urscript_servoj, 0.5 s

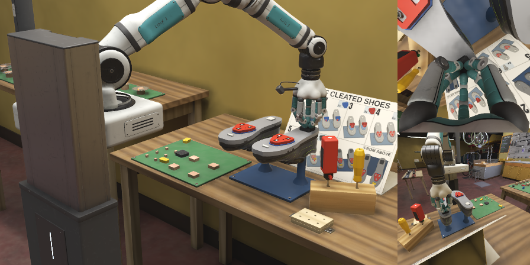R joints 23 50 76 0 54 -22, 653 -252 206, 0 0 -100, 100 -1 0, 14, tips 0 -15 145, 15 -5 145, 9 12 145, -9 12 145, -15 -5 145. Torso joints 764. Base. Camera -800 -1197 809, 66 66 -35, 70 -71 -2
servoj([0.4023, 0.8703, 1.3248, 0.0021, 0.9439, -0.3899])
rq_move(233)
set_thumb([0.000, -0.015, 0.145])
set_index([0.015, -0.005, 0.145])
set_middle([0.009, 0.012, 0.145])
set_ring([-0.009, 0.012, 0.145])
set_little([-0.015, -0.005, 0.145])
set_torso([0.764])
set_base([0.000, 0.000, 0.0000])

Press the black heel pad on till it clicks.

servoj([0.4015, 0.8591, 1.3319, 0.0041, 0.9525, -0.3909])
rq_move(172)
set_thumb([0.000, -0.036, 0.149])
set_index([0.034, -0.010, 0.148])
set_middle([0.021, 0.030, 0.148])
set_ring([-0.021, 0.029, 0.148])
set_little([-0.033, -0.010, 0.148])
set_torso([0.762])
set_base([0.000, 0.000, 0.0002])
